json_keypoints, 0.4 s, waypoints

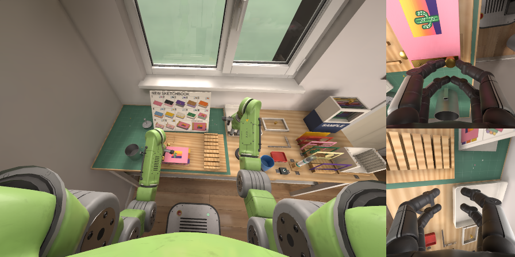R 574 -215 188, 25 4 -97, 97 -1 25, 39, tips 19 -28 147, 18 28 147, -18 28 147, -18 -28 147. L 416 226 71, 3 14 -99, -99 16 0, 17, tips 18 16 147, 18 -17 147, -18 -7 144, -18 7 144. Base. Head 2 55. Camera 106 3 834, 58 2 -82, 4 -100 0
{"right": {"points": [543.0, -219.9, 304.2, 544.8, -214.4, 180.7, 602.3, -215.2, 195.8], "thumb": [18.6, -27.8, 146.7], "index": [18.4, 27.7, 147.0], "middle": [-18.4, 28.0, 146.6], "ring": [-18.4, -28.1, 146.8]}, "left": {"points": [412.9, 209.2, 190.2, 397.6, 229.1, 71.4, 434.3, 223.4, 71.5], "thumb": [18.3, 15.7, 147.0], "index": [18.4, -17.4, 146.8], "middle": [-18.4, -7.1, 143.8], "ring": [-18.4, 7.0, 143.8]}, "base": [0.0, 0.0, 0.000], "head": [0.042, 0.954]}

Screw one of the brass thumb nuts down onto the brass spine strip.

{"right": {"points": [543.4, -220.8, 303.8, 545.1, -215.3, 180.3, 602.7, -216.1, 195.4], "thumb": [18.6, -27.9, 146.7], "index": [18.4, 27.8, 147.0], "middle": [-18.4, 27.5, 146.8], "ring": [-18.4, -27.6, 147.0]}, "left": {"points": [413.7, 208.5, 190.5, 422.8, 226.5, 71.7, 433.6, 207.9, 71.7], "thumb": [18.3, 8.6, 144.9], "index": [17.4, -7.1, 143.8], "middle": [-18.4, -8.2, 143.7], "ring": [-18.4, 8.0, 143.8]}}
